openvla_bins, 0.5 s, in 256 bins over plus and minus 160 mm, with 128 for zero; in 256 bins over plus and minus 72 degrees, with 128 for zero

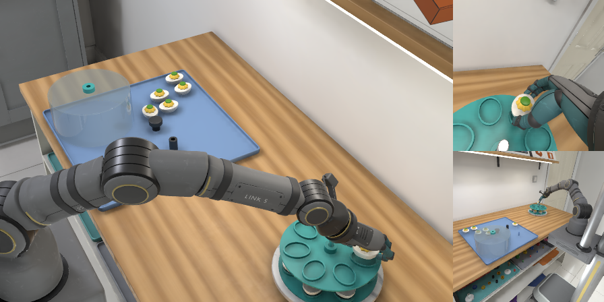R 272 189 1200, 13 44 89, 92 28 -27, 45, tips 12 9 105, 20 67 105, 5 67 105. Base. Camera 1021, 0 -77 -64

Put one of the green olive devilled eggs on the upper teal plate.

130 135 133 131 126 126 135 128 128 128 128 128 128 128 128 128 128 128 128
